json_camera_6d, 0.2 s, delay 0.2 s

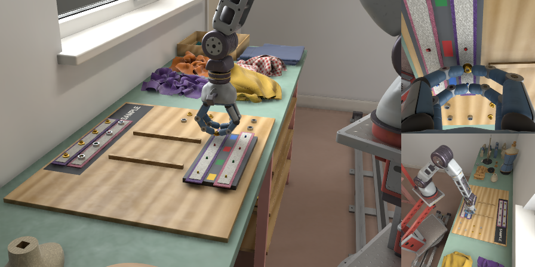R 49 -4 1319, 0 91 41, -96 -12 26, 12, tips 19 -14 131, 18 13 131, -18 8 129, -18 -8 129. Base. Camera 581, 0 -91 -41
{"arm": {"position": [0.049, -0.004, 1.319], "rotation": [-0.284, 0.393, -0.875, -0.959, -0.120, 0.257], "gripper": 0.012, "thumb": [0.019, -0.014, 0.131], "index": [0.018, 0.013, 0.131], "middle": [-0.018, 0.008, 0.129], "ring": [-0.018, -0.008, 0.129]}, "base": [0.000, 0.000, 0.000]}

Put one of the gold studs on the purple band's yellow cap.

{"arm": {"position": [0.022, 0.035, 1.231], "rotation": [-0.283, 0.388, -0.877, -0.959, -0.120, 0.257], "gripper": 0.000, "thumb": [0.019, -0.012, 0.130], "index": [0.018, 0.009, 0.129], "middle": [-0.018, 0.009, 0.130], "ring": [-0.018, -0.009, 0.130]}, "base": [0.000, 0.000, 0.000]}
